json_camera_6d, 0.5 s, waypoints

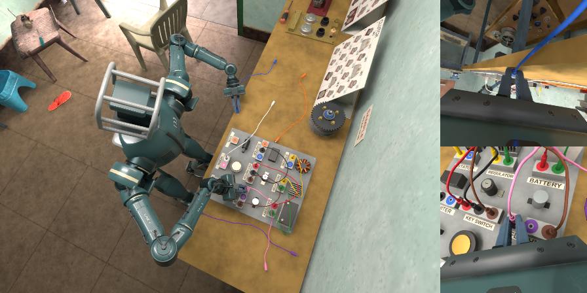R 110 197 1186, 75 18 64, 10 92 -37, 9. L 92 -199 1378, 17 96 22, 98 -17 -4, 10. Base. Camera 1231, -9 -36 -93
{"right": {"position": [0.110, 0.197, 1.186], "rotation": [0.655, -0.345, -0.672, 0.101, 0.922, -0.375], "gripper": 0.009}, "left": {"position": [0.092, -0.199, 1.378], "rotation": [-0.003, -0.222, 0.975, 0.985, -0.169, -0.036], "gripper": 0.010}, "base": [0.000, 0.000, 0.000]}

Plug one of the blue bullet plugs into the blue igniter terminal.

{"right": {"position": [0.111, 0.203, 1.200], "rotation": [0.681, -0.337, -0.650, 0.102, 0.923, -0.372], "gripper": 0.000}, "left": {"position": [0.093, -0.200, 1.377], "rotation": [0.015, -0.235, 0.972, 0.985, -0.164, -0.055], "gripper": 0.000}, "base": [0.000, 0.000, 0.000]}
